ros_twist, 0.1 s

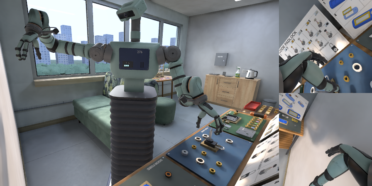R 359 -432 398, 0 0 -100, 100 0 0, 81, tips 13 -10 103, 18 89 104, 3 90 105. L 422 346 128, -1 0 -100, -62 -79 1, 65, tips 13 0 105, 20 -76 105, 6 -79 105. Base. Camera 989 58 421, -97 -2 -25, -3 100 4

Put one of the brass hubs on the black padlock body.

right_twist: {linear: {x: 0.000, y: 0.000, z: 0.000}, angular: {x: 0.00, y: 0.00, z: 0.00}}
right_gripper: {position: 0.081}
right_thumb: {thumb_x: 0.000, thumb_y: 0.000, thumb_z: 0.000}
right_index: {index_x: 0.000, index_y: 0.000, index_z: 0.000}
right_middle: {middle_x: 0.000, middle_y: 0.000, middle_z: 0.000}
left_twist: {linear: {x: 0.007, y: 0.005, z: -0.200}, angular: {x: 0.00, y: 0.00, z: 0.00}}
left_gripper: {position: 0.048}
left_thumb: {thumb_x: 0.000, thumb_y: -0.024, thumb_z: 0.003}
left_index: {index_x: 0.000, index_y: -0.031, index_z: -0.001}
left_middle: {middle_x: 0.000, middle_y: 0.033, middle_z: 0.000}
cmd_vel: {linear: {x: 0.000, y: 0.000}, angular: {z: 0.00}}
